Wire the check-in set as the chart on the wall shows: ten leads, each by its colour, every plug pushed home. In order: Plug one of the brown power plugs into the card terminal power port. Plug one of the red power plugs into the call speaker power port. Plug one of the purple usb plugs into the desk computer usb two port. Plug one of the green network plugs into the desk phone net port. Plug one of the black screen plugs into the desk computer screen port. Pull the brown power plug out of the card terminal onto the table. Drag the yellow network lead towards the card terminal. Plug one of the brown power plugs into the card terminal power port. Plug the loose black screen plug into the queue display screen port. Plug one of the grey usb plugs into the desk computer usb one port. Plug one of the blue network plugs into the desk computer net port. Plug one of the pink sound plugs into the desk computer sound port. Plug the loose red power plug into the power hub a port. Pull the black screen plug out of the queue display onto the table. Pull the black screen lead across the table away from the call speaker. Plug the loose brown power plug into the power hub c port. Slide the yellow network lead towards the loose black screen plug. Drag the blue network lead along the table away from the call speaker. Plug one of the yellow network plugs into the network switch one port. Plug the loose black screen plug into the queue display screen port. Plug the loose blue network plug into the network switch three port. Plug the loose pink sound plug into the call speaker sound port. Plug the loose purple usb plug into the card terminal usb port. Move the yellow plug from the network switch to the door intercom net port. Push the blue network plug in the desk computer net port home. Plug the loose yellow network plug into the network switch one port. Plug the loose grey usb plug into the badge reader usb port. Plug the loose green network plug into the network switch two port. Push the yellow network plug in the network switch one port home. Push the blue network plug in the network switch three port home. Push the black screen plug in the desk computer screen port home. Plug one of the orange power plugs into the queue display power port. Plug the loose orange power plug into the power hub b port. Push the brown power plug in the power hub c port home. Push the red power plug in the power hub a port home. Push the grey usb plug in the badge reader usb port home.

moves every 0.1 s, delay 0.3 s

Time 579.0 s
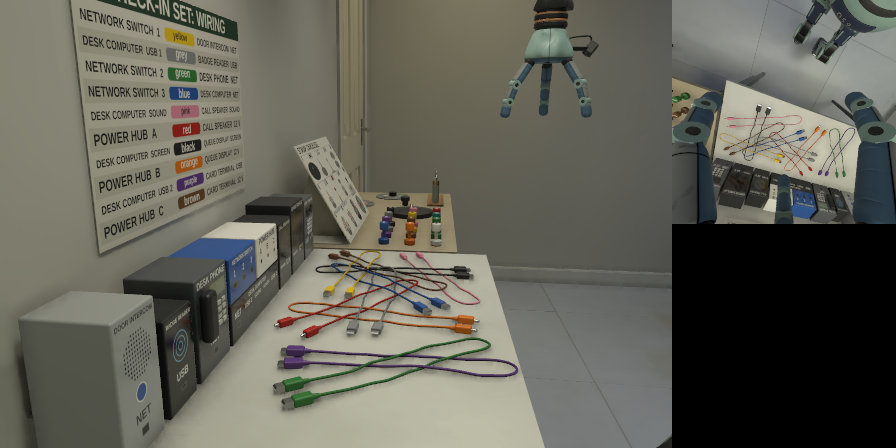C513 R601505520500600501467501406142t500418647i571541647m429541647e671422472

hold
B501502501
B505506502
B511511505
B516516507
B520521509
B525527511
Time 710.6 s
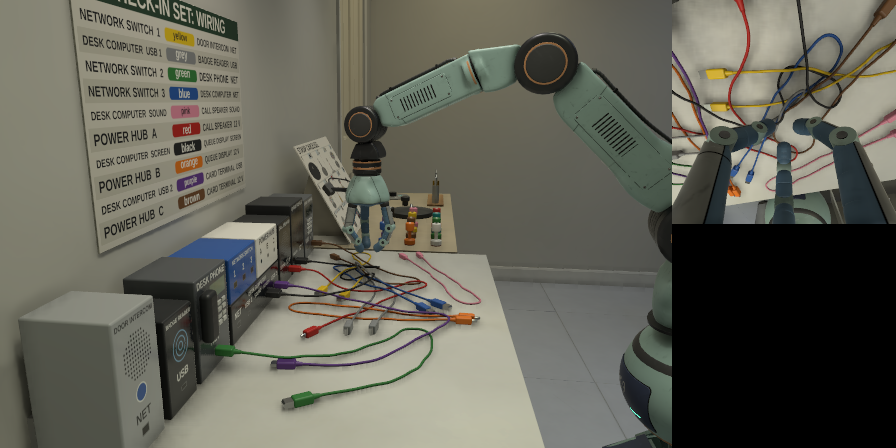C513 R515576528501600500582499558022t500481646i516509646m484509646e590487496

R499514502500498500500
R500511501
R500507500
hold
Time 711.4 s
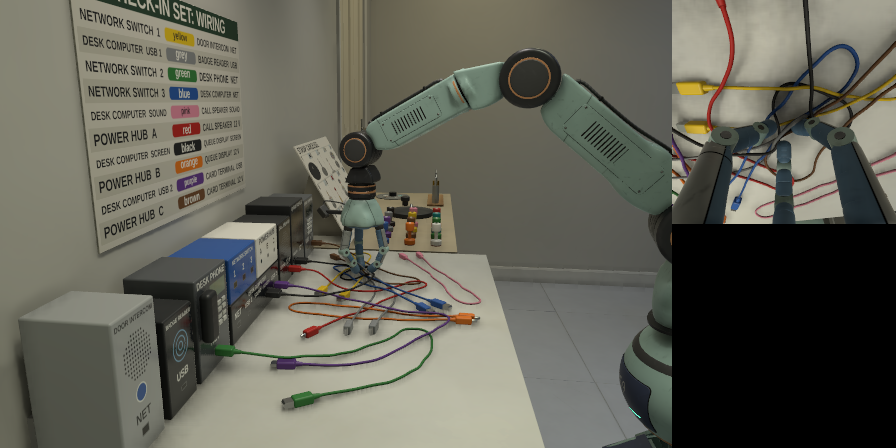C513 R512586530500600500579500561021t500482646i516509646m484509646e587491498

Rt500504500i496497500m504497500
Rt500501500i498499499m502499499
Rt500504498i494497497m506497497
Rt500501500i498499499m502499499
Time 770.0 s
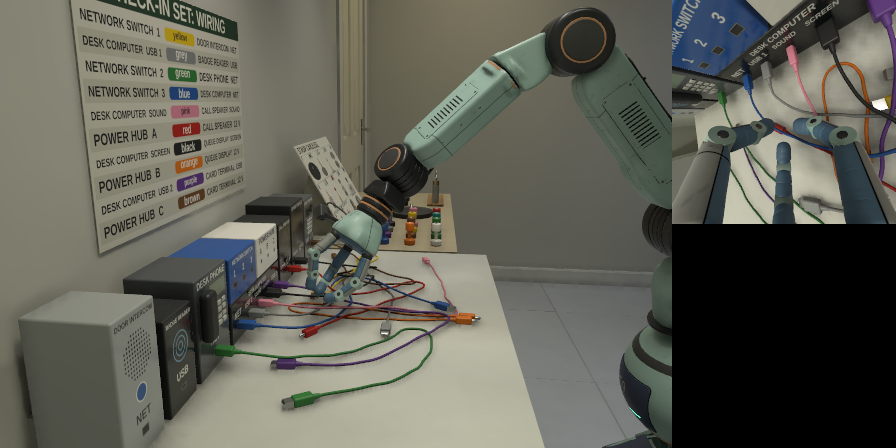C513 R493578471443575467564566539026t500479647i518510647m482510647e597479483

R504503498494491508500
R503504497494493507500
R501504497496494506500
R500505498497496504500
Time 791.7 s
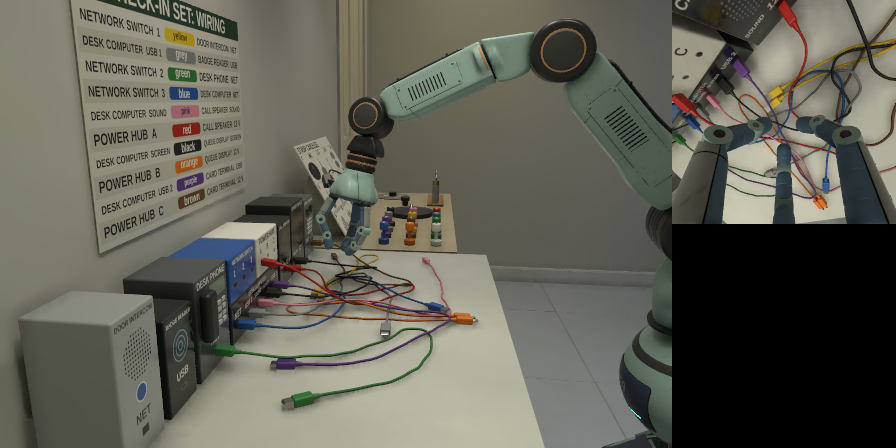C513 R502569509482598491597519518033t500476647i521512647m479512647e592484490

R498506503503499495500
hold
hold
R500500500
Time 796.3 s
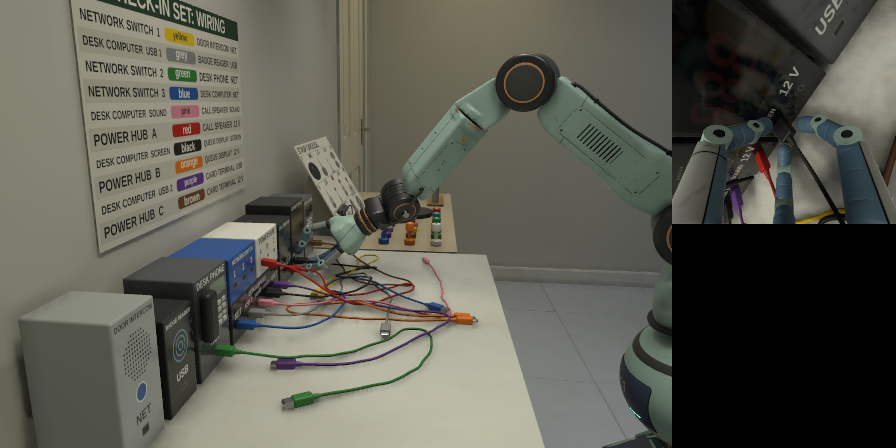C513 R481586546417554515553584490033t500477646i522513647m478513647e587493504

Rt500502501i495497499m505497499
hold
Rt500503501i495497500m505497500
Rt500504501i499499500m504497500
Rt500504500i501500500m504497500
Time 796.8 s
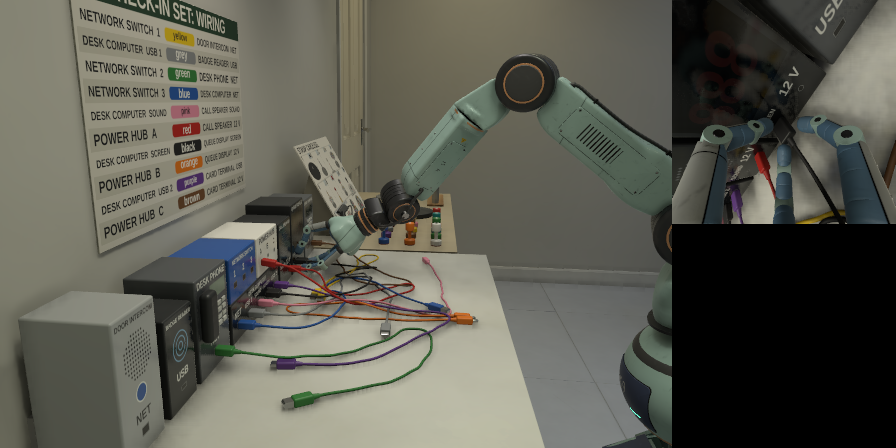C513 R481586546417554515553584490029t500479646i520512647m480512647e587493504

Rt500505500m501500500
Rt500505500
Rt500505500
Rt500505500
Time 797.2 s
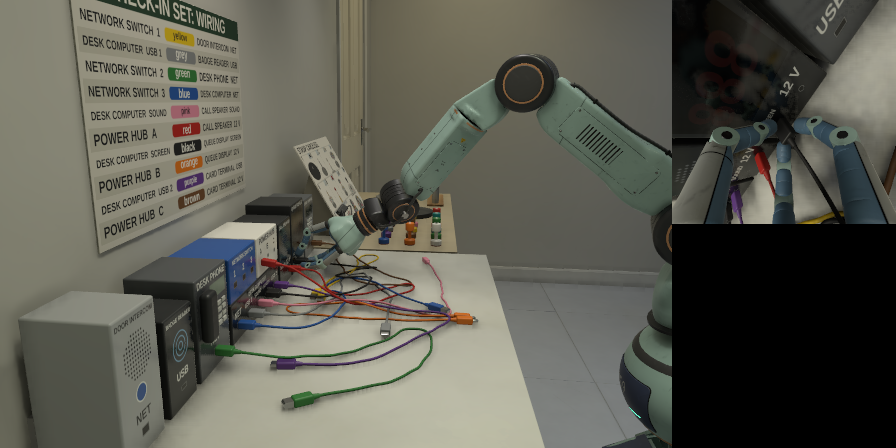C513 R481586545417554515553584490022t500484646i520511647m484509647e587493504

Rt500501499i498500499m502499499
Rt500507496i489494495m512493494
Rt500515491i479488489m521487487
Rt500520488i474485484m527485482
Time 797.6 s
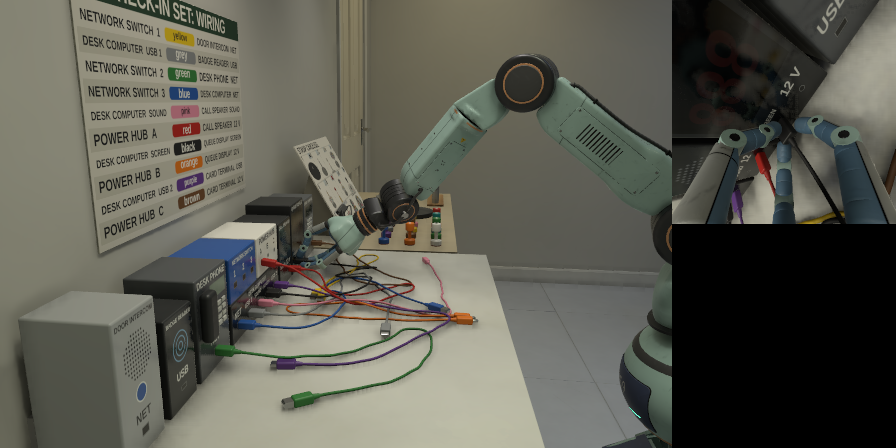C513 R481586546417554515553584490019t500488647i519511646m484509647e587493504

hold
Rt500518489i475488485m525487483
hold
hold
Rm525488483
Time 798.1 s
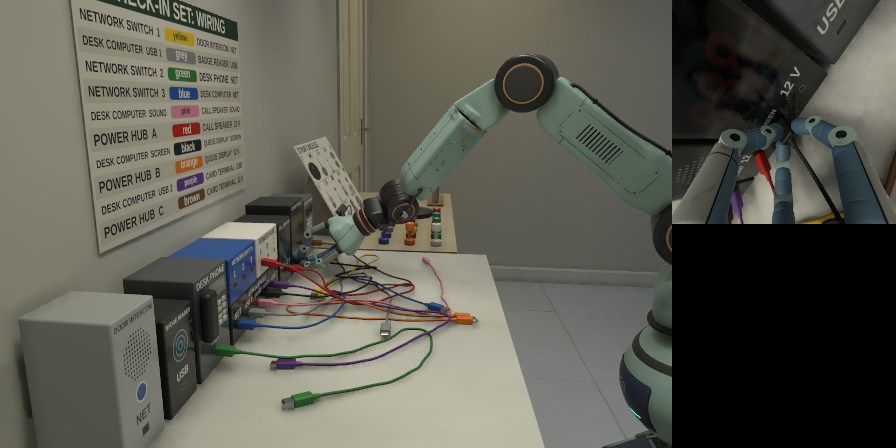C513 R481586546417554515553584490013t500491645i517508646m486507646e587493504

hold
R501500501
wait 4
R502500501
R504500500t500517490i475489485m526488483
R505500500
R505500500
R505500500
R505500500
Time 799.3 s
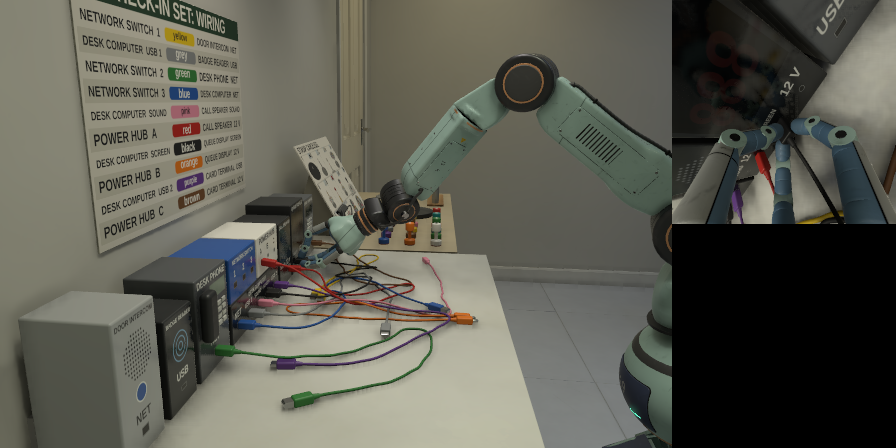C513 R481586546417554515553584490013t500491645i517508646m486506646e587492504

Ri474490485m526489483
hold
hold
R504500500
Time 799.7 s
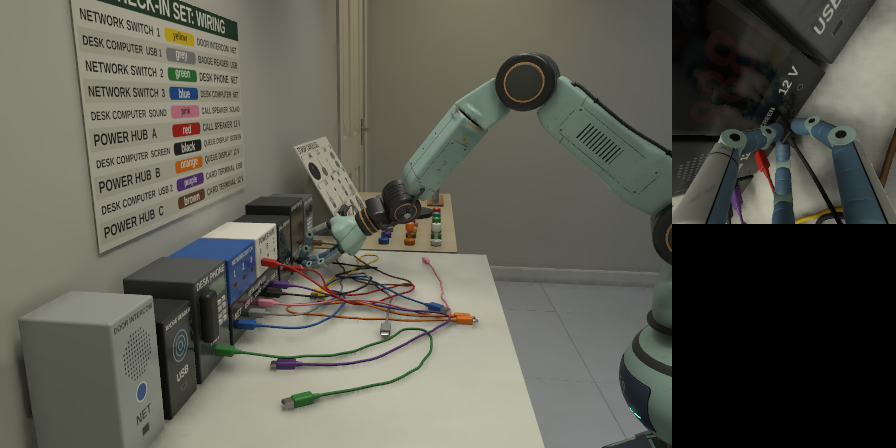C513 R482586545417554515553584490013t500491645i517508646m486507646e588492504

R506500500
R506500500
R504500499t500515491i474489484m527488482
R504500499
R505500499
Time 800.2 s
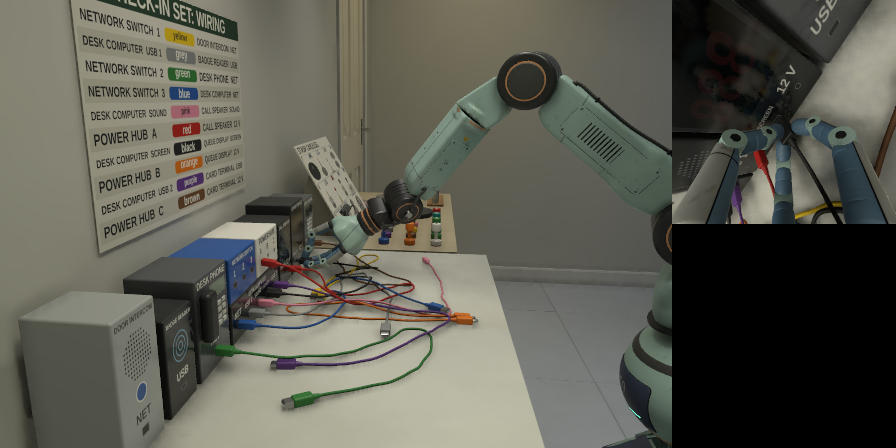C513 R484586545417554515553584490013t500492644i517509646m486507646e588491503

hold
hold
hold
R509497499t500512493i476491486m524491485
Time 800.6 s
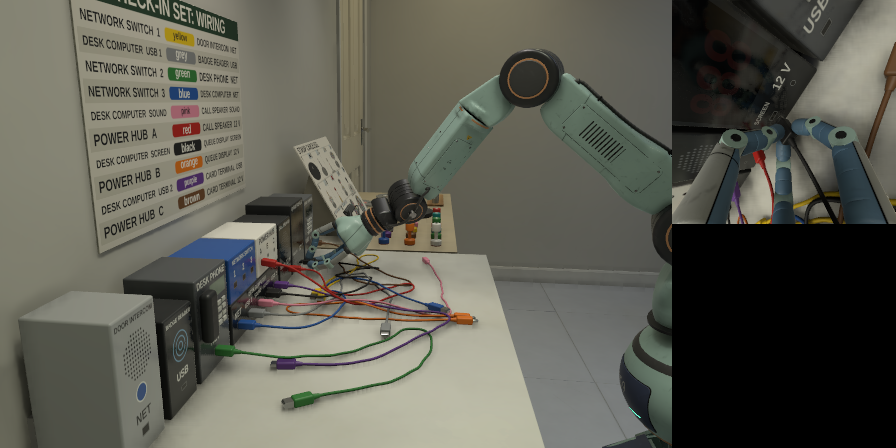C513 R486586545417554515553584490013t500492644i517509646m486507646e589490503

R519495498t500511494i478492488m523492487
R521494498500496500500t500509495i479493489m521493488
R518494499500491500500i480493489m521493488
R519495502500487500500t500508496i481493490m520494489
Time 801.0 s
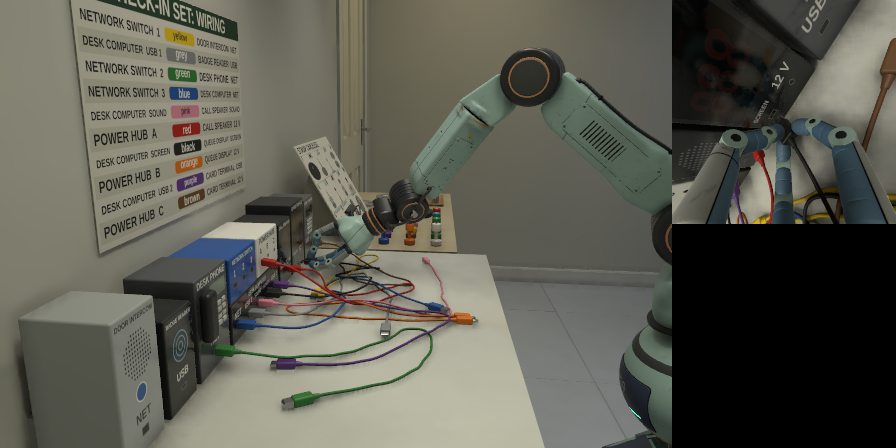C513 R488585545417554515553584490013t500492645i517509646m486507646e591488503

R520494502500483500500t500507496i481494490
R524493503500478500500m519494489
R528494504501474499500t499506497i482494491m519494490
R531495505500471499500
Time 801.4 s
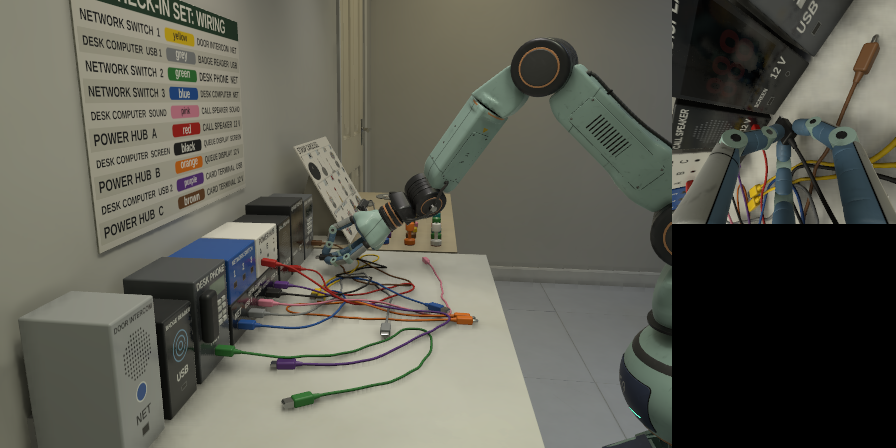C513 R497583544416554503554584499013t500492645i517510646m486508646e596485506

R532495505500469499500m519495490
R533497506500469499500
R533498507500469500500
R534499507500469500500
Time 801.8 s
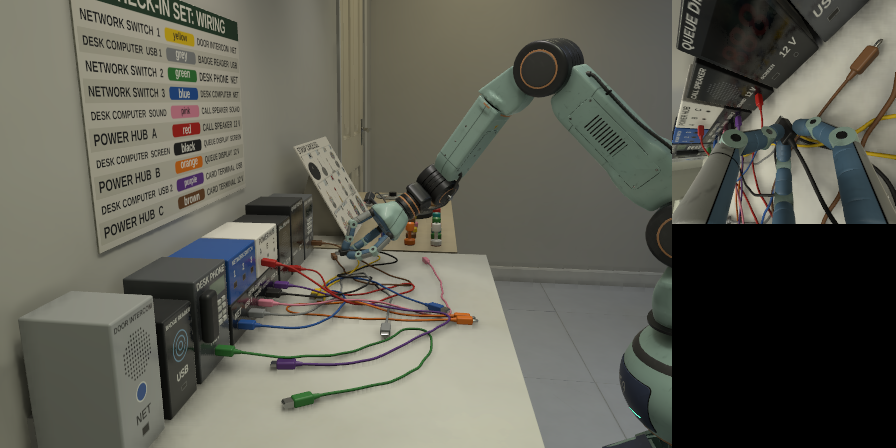C513 R509580545421555472551584520014t500492645i517510646m486508646e600487515

R533501507500470499500t499505497
R530503506500472499500t499505497
R527504506500475499500t499505497
R523505505500479500500t499505498
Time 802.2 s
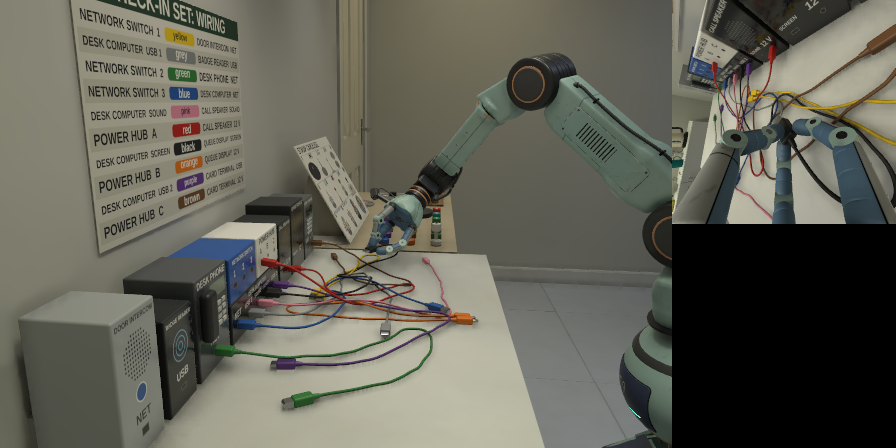C513 R525579547442556441538583542014t500492645i517510646m486508646e600495526

R518507504500483500500t499505498
R515511503500488500500t499505498
R511513502500494500500
R506513501
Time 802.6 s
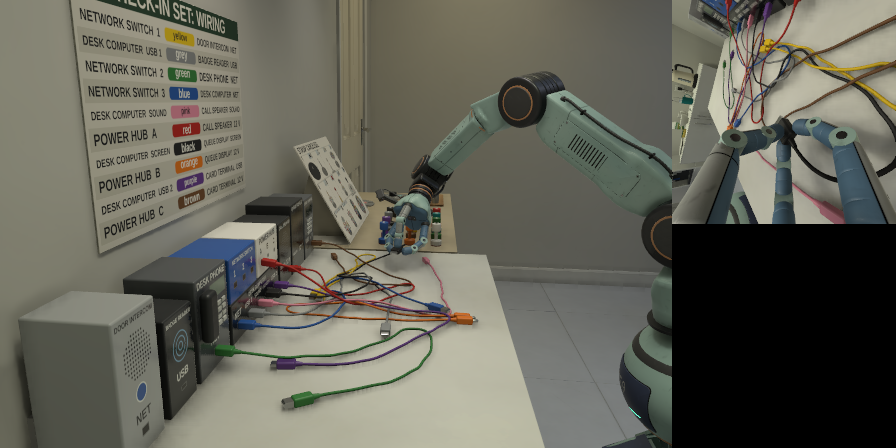C513 R537582548466557425522582553014t500491645i517510646m486508646e598503532

R502513500500499500500
R500511499m520496490
R499508500t499504498i486495494m514495493
R500505500t500501499i495498498m505499498
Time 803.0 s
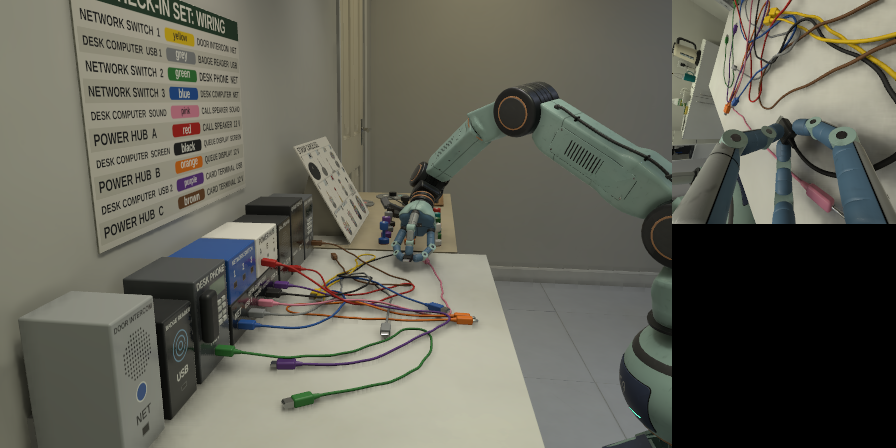C513 R541587549472557423518582554014t500492645i517510646m486508646e597506535

R500503500t500499500i501501500m499501500
Rt500497500i503502500m498502500
Rt500495500i504503500m496502500
R500499500t500485501i509507501m492505500
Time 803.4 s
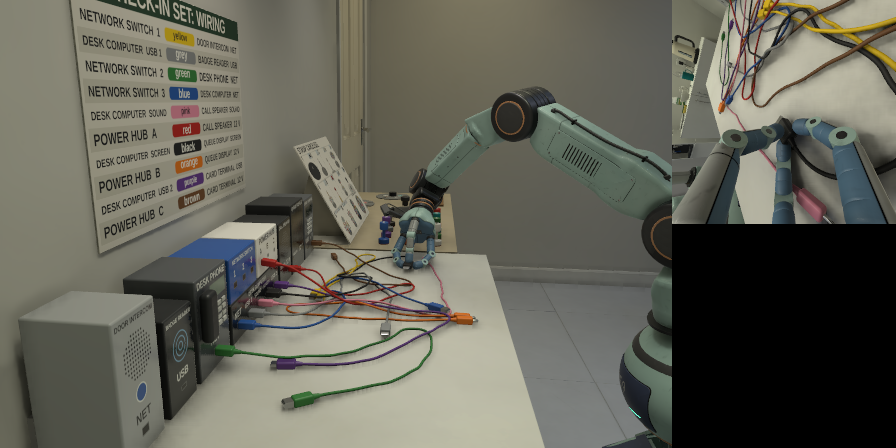C513 R541590549472557423518582554016t500490645i518509646m484508647e597508535

R500497501t500487501i510508501m491506500
R501492504i510508501m492506500
R502486507i507506500m498502500
R503480508i499500500m502499500
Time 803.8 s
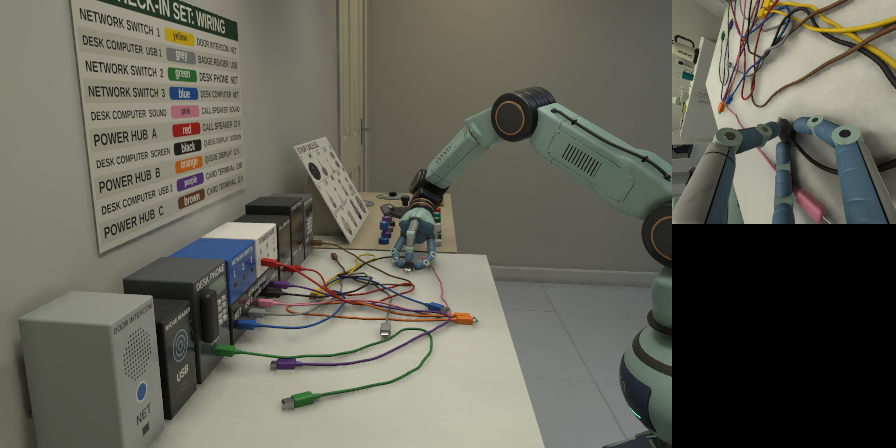C513 R541590549472557423518582554030t500480646i523512646m479511646e597507535

R502476506500499500500t500504500i495497500m504498500
R499479500503495502500i490494500m504498500
R495484493506490504500t500504500i490494500m504498500
R491488486509484505500i496497500m504498500
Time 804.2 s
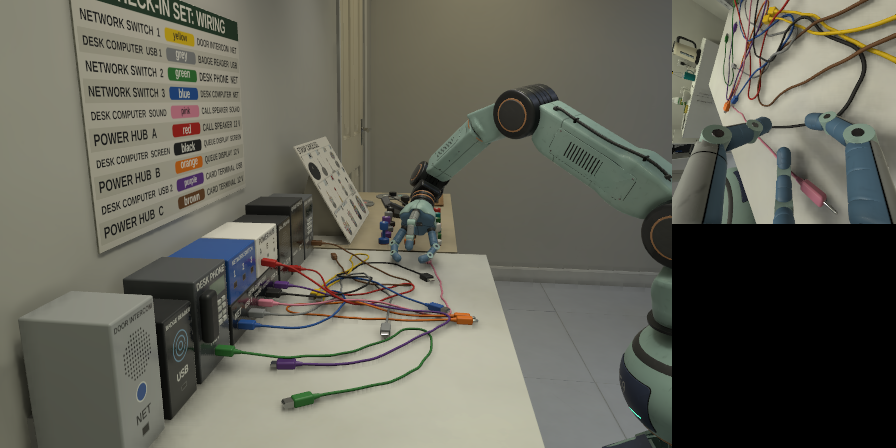C513 R542583552472557423518582554042t500475646i529517646m476514646e599505535

R488490482512479507500i496497500m504498500
R486492479514477508500t500503499i496498498m504498498
R484492475515475509500t500500501i497498500m501499500
R484494473515474509500t500504499i495497498m505497498
